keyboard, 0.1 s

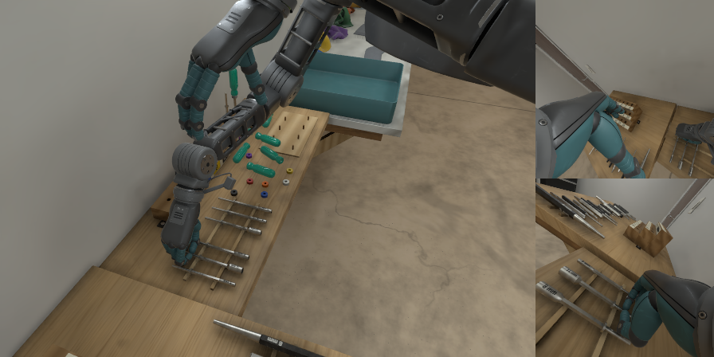R -176 663 500, 0 100 0, -34 0 -94, 0, tips 18 36 106, 19 53 108, 7 43 66, -10 41 59. L -55 246 431, 0 100 0, 79 0 61, 96, tips 15 12 123, 21 -106 124, 4 -106 125, -13 -107 122. Base. Camera 667, 0 65 76, 100 0 0

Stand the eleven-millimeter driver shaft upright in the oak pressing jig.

R> d1 r2 j1
